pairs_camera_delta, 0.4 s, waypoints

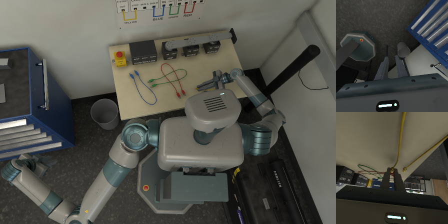R 206 -157 1530, -81 27 52, 10 94 -34, 13. L -600 248 1196, 9 6 99, -85 -51 11, 25. Base. Camera 1395, 8 -35 -93

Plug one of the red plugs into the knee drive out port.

R: position x=-3 y=+20 z=+12 rotation rx=+0.1 ry=-1.3 rz=-3.2 grip=+15 | L: position x=+0 y=+0 z=+0 | base forward=+0 left=+0 turn_left=+0.0
